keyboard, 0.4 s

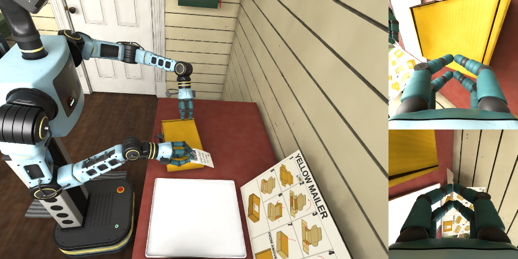R 32 664 542, 93 31 19, 30 -95 6, 0, tips 18 -5 130, 19 5 130, -19 5 130, -19 -6 130. L 14 679 783, 11 82 -56, -17 57 80, 0, tips 18 9 130, 19 -7 130, -19 -7 130, -19 7 130. Base. Camera 1594, 5 69 72, 100 -8 0

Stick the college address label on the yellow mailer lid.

R> a29 f1 w57 j1 L> a1 f1 w1 thumb 0 -3 -1 index 0 5 -2 middle 0 5 -2 ring 0 -6 -2
